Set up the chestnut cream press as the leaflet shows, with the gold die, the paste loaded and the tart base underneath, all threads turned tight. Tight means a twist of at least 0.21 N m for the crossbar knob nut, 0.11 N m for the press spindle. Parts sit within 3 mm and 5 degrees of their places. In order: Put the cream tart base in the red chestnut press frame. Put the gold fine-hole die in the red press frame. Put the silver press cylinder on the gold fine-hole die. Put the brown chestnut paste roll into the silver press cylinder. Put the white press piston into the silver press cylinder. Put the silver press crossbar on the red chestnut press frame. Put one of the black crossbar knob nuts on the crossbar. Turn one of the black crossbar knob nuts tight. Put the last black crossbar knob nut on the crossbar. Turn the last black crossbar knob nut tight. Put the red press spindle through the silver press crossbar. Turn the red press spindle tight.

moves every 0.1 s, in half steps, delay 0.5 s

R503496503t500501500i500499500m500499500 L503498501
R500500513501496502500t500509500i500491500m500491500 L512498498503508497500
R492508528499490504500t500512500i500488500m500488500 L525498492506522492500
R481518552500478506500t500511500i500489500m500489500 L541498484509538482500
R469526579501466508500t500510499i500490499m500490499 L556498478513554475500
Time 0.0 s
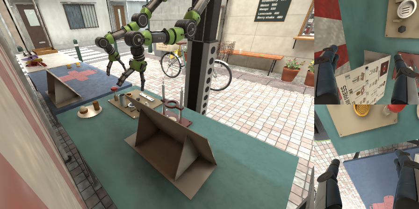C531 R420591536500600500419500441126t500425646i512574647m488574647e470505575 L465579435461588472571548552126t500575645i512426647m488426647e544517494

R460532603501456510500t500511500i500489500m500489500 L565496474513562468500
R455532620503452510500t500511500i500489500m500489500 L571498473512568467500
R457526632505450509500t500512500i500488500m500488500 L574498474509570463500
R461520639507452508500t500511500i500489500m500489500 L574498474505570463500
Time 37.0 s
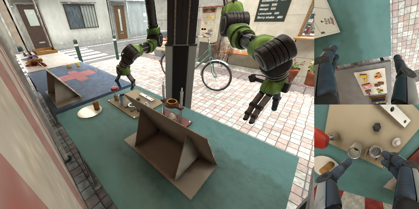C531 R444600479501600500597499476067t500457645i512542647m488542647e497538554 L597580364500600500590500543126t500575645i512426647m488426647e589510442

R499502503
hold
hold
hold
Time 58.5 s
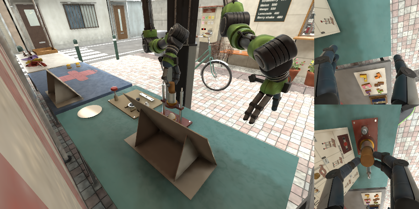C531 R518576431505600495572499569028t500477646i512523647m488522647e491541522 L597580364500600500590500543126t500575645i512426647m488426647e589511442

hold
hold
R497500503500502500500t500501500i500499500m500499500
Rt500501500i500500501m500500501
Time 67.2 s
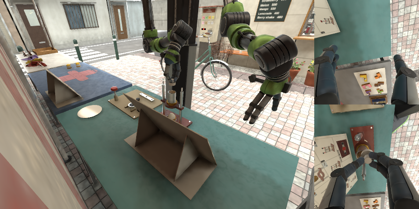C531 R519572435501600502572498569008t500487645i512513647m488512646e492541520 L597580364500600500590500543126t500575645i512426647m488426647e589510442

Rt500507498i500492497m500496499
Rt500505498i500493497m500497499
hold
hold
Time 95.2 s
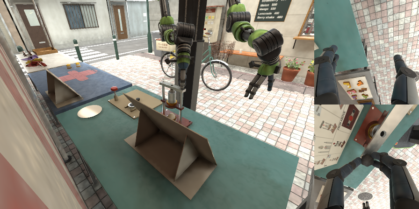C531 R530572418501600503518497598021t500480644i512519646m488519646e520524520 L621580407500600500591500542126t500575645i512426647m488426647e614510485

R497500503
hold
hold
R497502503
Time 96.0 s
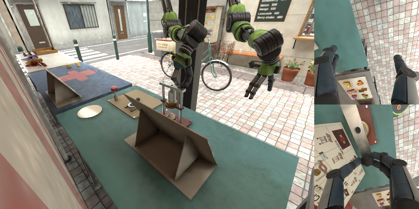C531 R530572419503600500586498551021t500480644i512519646m488519646e525517513 L621580407500600500591500542126t500575645i512426647m488426647e614510485

Rt500498500i500502500m500502500
Rt500497500i500503500m500503500
Rt500496500i500504500m500504500
Rt500492500i500509500m500509500
Rt500492500m500507500
hold
Rt500497501
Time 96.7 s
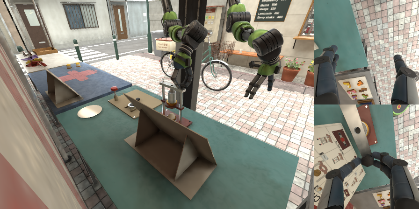C531 R530572419502600501587498550025t500479645i512521646m488521647e526517512 L621580407500600500591500542126t500575645i512426647m488426647e614510485

R501498508
R508494531499498503500
R520492555497494505500
R533494563497492505500
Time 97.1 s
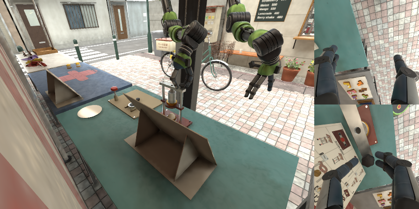C531 R529572419502600501587498550041t500471645i512529646m488529647e525517513 L621580407500600500591500542126t500575645i512426647m488426647e614510485

R545496555499490504500
R557498532501490502500
R563498505500490500500t500504499
R550498473499490498500t500506499
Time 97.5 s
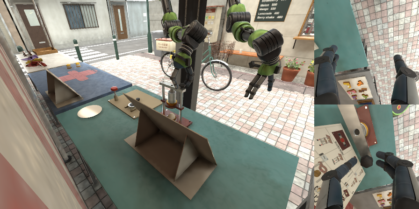C531 R530572421502600500586498550044t500469646i512530646m488530647e526518513 L621580407500600500591500542126t500575645i512426647m488426647e614510485

R533498445499488498500
R497500438500488500500t500499500
R466502448500488500500t500496501
R444502476500490500500t500494501
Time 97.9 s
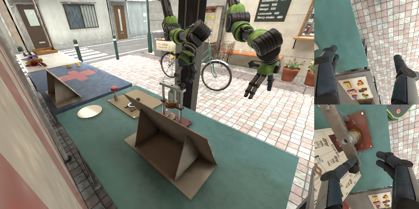C531 R536572429499600500584501554048t500465646i512530646m488530647e527523521 L620580408500600500591500542126t500575645i512426647m488426647e614510485

R434500505499490498500t500492501
R440500536499490498500t500492501
R457500560500492500500t500494501
R492500566500492500500
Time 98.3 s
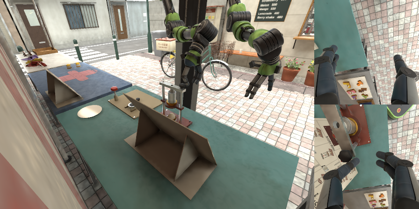C531 R542571422499600500581501559037t500475644i512530646m488530647e530519516 L621580407499600500591500542126t500575645i512426647m488426647e614510485

R523498558500492500500
R547500533501490502500t500502500
R558500509501490502500t500504500
R549500478500490500500
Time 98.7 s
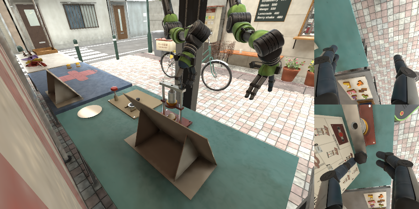C531 R533572421500600500577500563048t500465646i512530646m488530647e527520516 L621580407500600500591500542126t500575645i512426647m488426647e614511486

R537498452499488498500t500504499
R505500439499488498500
R476502445500488500500
R449502466500490500500t500493501
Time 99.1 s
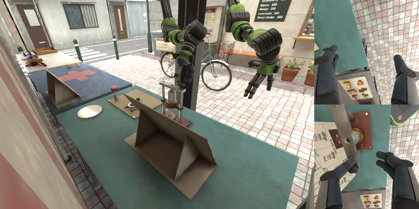C531 R535572430499600500575501566048t500465646i512530646m488530647e526526525 L620580408500600500591500542126t500575645i512426647m488426647e613510485

R433500495500490500500t500492502
R435498526499490498500t500492502
R448500553502492499500t500494501
R481500565500492500500t500499500
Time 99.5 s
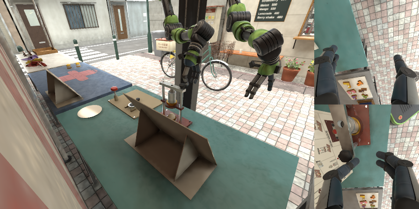C531 R541572423499600499571501571038t500475644i512530646m488530647e529522520 L621580408500600500591500542126t500575645i512426647m488426647e614510485

R514498561500492500500t500502500
R541500541500490500500t500503500
R556500517500490500500t500504500
R552500485500490500500t500505499
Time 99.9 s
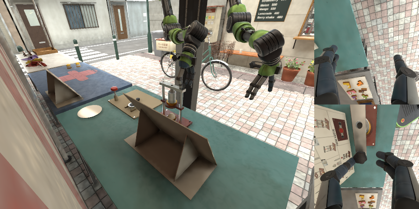C531 R532572421500600499566501575048t500465646i512530646m488530647e526522519 L621580407500600500591500542126t500575645i512426647m488426647e614511485

R543500457499488498500
R512500441500488500500
R483500442500488500500t500496501
R455500460500490500500t500494502
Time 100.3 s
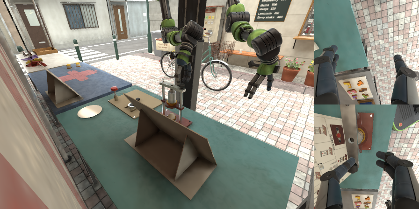C531 R533572431499600500563501577048t500465646i512530646m488530647e524528527 L620580408500600500591500542126t500575645i512426647m488426647e613511486

R436500485500490500500t500492502
R433500515500492500500t500492501
R441502545500492500500
R471500560500492500500
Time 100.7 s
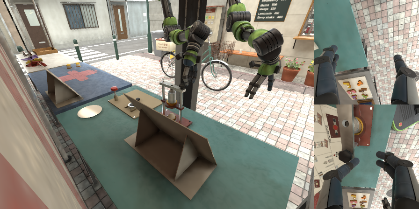C531 R540572425500600499559501581038t500475644i512530646m488530647e527525524 L621580408500600500591500542126t500575645i512426647m488426647e614510485

R502500563500492500500t500503500
R533498548500490500500t500504500
R553500527500490500500t500505500
R555500495500490500500t500505499
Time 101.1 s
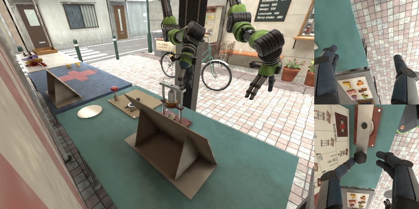C531 R532572422499600499554501584049t500464646i512530646m488530647e524524521 L621580407500600500591500542126t500575645i512426647m488426647e614510485

R550500465499488498500t500504499
R520500445502488499500
R495500441502490499500t500496501
R483500455t500493502
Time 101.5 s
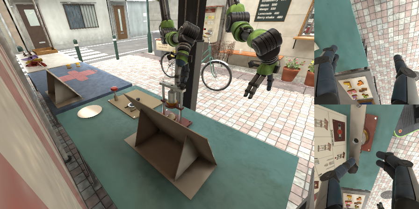C531 R531572431499600499550501586047t500465646i512530646m488530647e522529530 L620580408500600500591500542126t500575645i512426647m488426647e613511486

Rt500491502
Rt500492501
Rt500495501
R495498504498500501500
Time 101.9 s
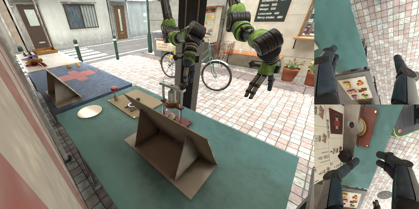C531 R539572427500600500545501589037t500476644i512530646m488530647e525527527 L621580408500600500591500542126t500575645i512426647m488426647e614510485

R497498503
hold
R492498501t500501499
R475498500500500500500t500502499
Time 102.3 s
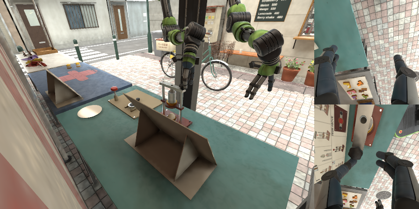C531 R537573422500600500543500590044t500468646i512530646m488530647e525525522 L621580407500600500591500542126t500575645i512426647m488426647e614510485

R456498502500498500500t500503499
R447498517
R449498538500498500500t500504499
R472500555500498500500t500505499
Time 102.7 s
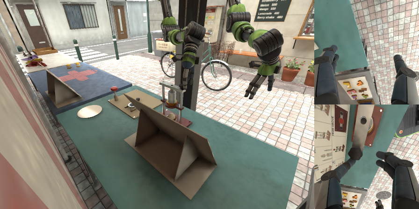C531 R537573422500600500543501590047t500465647i512530646m488530647e525525523 L621580407500600500591500542126t500575645i512426647m488426647e614510485

R500500563500496500500t500506499
R530500553t500507499
R554500535500496500500t500508499
R566498497500496500500t500507499
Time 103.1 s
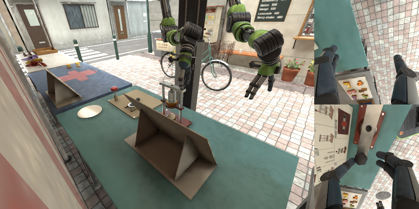C531 R531572422500600499542501591048t500465646i512530646m488530647e523525523 L621580407500600500591500542126t500575645i512426647m488426647e614510485

R565498462500494500500
R540500443
R506500441502496499500t500497501
R469498462499496498500t500496501
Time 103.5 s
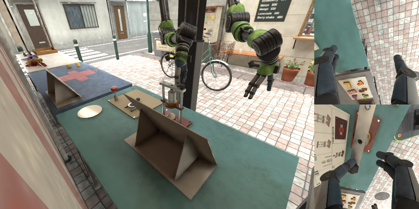C531 R530573431499600499541501591045t500468645i512530646m488530647e521530531 L620580408500600500591500542126t500575645i512426647m488426647e614511486

R439496486499496498500t500496501
R424496518
R423498542500496500500t500498500
R448500559
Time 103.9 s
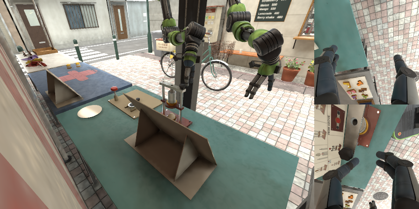C531 R539573426499600500539501592039t500474644i512530646m488530647e525527527 L621580408500600500591500542126t500575645i512426647m488426647e614510485

R483500563500498500500t500506499
R526498546500498500500
R559500525500496500500t500502500
R573500493
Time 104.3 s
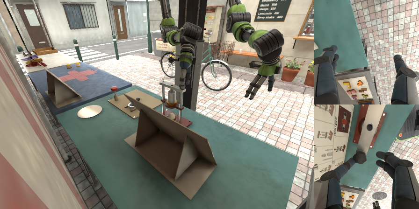C531 R531573422500600500537500593048t500464646i512530646m488530647e523526524 L621580407500600500591500542126t500575645i512426647m488426647e614511486

R571500466500496500500t500499500
R548500447t500494501
R515502443500496500500t500491502
R472500459500496500500t500492502
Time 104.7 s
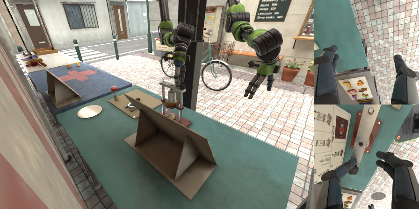C531 R529573431500600499535501593043t500469645i512530646m488530647e520531532 L620580408500600500591500542126t500575645i512426647m488426647e614511486

R439498482500496500500t500497501
R424496512500496500500t500501500
R424496537500496500500
R448498555500496500500t500505499
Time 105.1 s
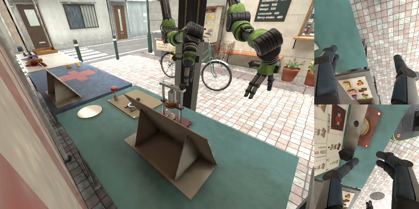C531 R539573426500600499534501594041t500472645i512530646m488530647e524528528 L621580408500600500591500542126t500575645i512426647m488426647e614510485

R481500559t500507499
R524500547500496500500
R555500528t500501500
R573500497500496500500t500499500
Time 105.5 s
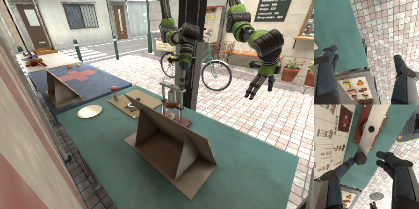C531 R531573422500600500532501595049t500464646i512530646m488530647e522526524 L621580407500600500591500542126t500575645i512426647m488426647e614511485

R574500469
R553500449500496500500t500494501
R517502444500496500500t500491501
R475500456500496500500t500492501
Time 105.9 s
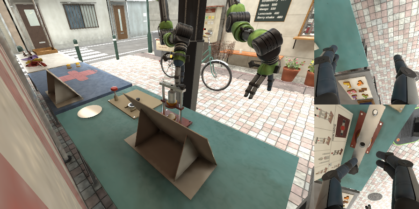C531 R528573431500600499530501595043t500470646i512530646m488530647e519531532 L620580408500600500591500542126t500575645i512426647m488426647e614511485

R440498477499496498500t500497500
R423496508499496498500t500501500
R423496534500496500500
R448498553t500505500
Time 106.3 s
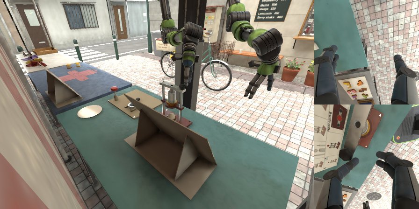C531 R538573427499600499528501596041t500472645i512530646m488530647e523529529 L621580408500600500591500542126t500575645i512426647m488426647e614510485

R481498557500496500500t500506500
R522498548t500505500
R554500531500496500500t500501500
R572500502t500499500
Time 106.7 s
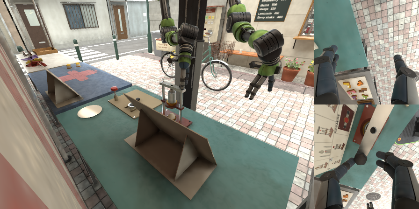C531 R531573422500600499526501597049t500464646i512530646m488530647e521527525 L621580407500600500591500542126t500575645i512426647m488426647e614510485

R576500475500496500500
R554500453t500493501
R526502445500496500500t500491501
R505500456t500492501
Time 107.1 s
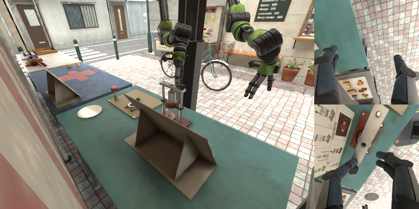C531 R528573431500600499525501597042t500470646i512530646m488530647e519531532 L620580408500600500591500542126t500575645i512426647m488426647e614511486

Rt500497500
Rt500501500
hold
hold
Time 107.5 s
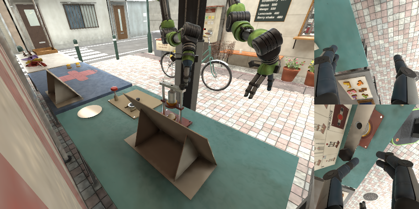C531 R538573428499600499523501597040t500472645i512530646m488530647e522529530 L621580408500600500591500542126t500575645i512426647m488426647e614510485

hold
hold
hold
R498500501
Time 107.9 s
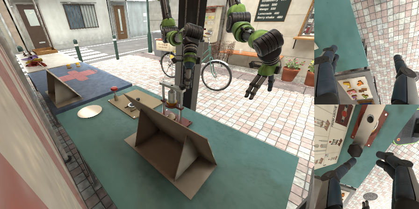C531 R538573423500600499522501598045t500468645i512530646m488530647e523527525 L621580407500600500591500542126t500575645i512426647m488426647e614510485

R498500501
hold
hold
hold
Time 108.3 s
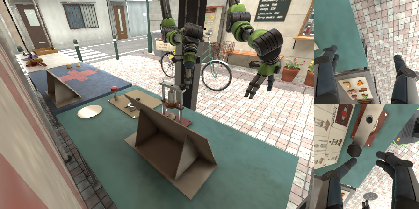C531 R538573423500600499522501598044t500468646i512530646m488530647e523527525 L621580408500600500591500542126t500575645i512426647m488426647e614510485

R470498485t500504500i500496500m500496500
R444500470t500505500m500495500
R442498471t500505500i500495500m500495500
Rt500505500i500496500m500495500
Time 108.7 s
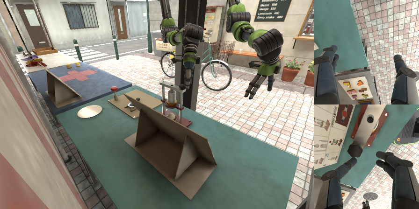C531 R538573423500600499522501598044t500468646i512530646m488530647e523527525 L621580407500600500591500542126t500575645i512426647m488426647e614510485

Rt500499500i500496500m500495500
R494498502i500496500m500495500
R499498503i500496500m500495500
Ri500496500m500499500
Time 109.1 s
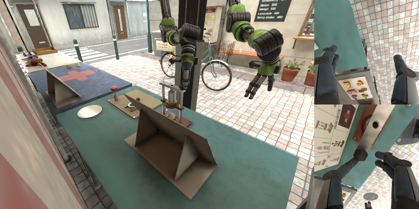C531 R533573420500600499522501598038t500472646i512527646m488526647e522526524 L621580407500600500591500542126t500575645i512426647m488426647e614510485

Ri500496501
Ri500496500
Rt500507498i500496498m500494498
Rt500516495i500489496m500486496
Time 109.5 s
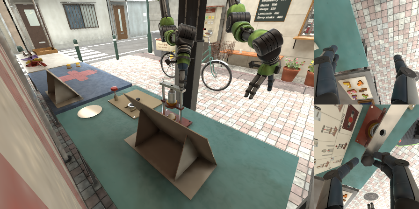C531 R530573418500600499522501598032t500472646i512523646m488522647e521525522 L620580407500600500591500542126t500575645i512426647m488426647e614510485

Rt500525490i500482492m500479492
R498498501500502500500t500522490i500481492m500478491
R498496501500520500500t500522491i500480492m500477491
R498496501500542500500t500521491
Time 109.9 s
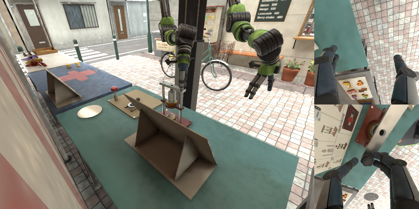C531 R530573418500600499522501598032t500472646i512520647m488521647e521525522 L621580407500600500591500542126t500575645i512426647m488426647e614510485

R498496501500558500500
R498496501498568501500
R498496501498570501500
R498496501498572501500
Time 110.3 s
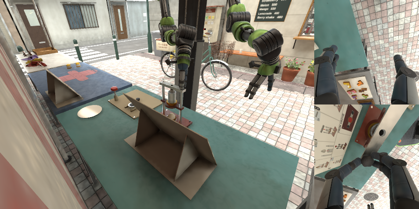C531 R530574419500600500523500597020t500480643i512518645m488518646e521525522 L621580407500600500591500542126t500575645i512426647m488426647e614510485

R498496501498572501500
R497496499498572501500
R497496499498574501500
R497496499498570501500
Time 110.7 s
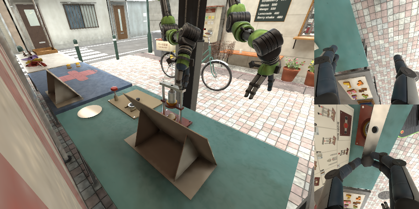C531 R530574419500600500546500589020t500480643i512517645m488518646e522523520 L621580407500600500591500542126t500575645i512426647m488426647e614510485

R497496499498552501500
Ri500483493m500476490
hold
hold
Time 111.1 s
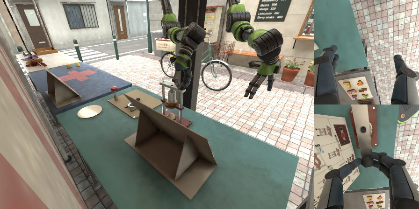C531 R530574419500600500578500562019t500481643i512516645m488518646e525520516 L620580408500600500591500542126t500575645i512426647m488426647e614510485

hold
hold
R499496496500506500500t500510496i500491497m500488496
Rt500501500i500499500m500499500
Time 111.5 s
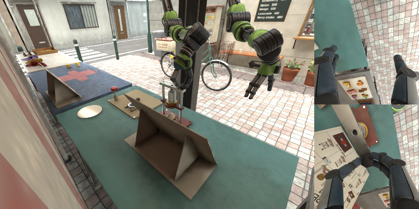C531 R530574419500600500591500541019t500481643i512516645m488519646e527516511 L621580408500600500591500542126t500575645i512426647m488426647e614510485

Rt500499500i500501500m500501500
R497496499498504501500t500497500i500502500m500503500
Rt500496500i500502500m500503500
R499494503t500491501i500509500m500510500
R499482503t500493502i500510500
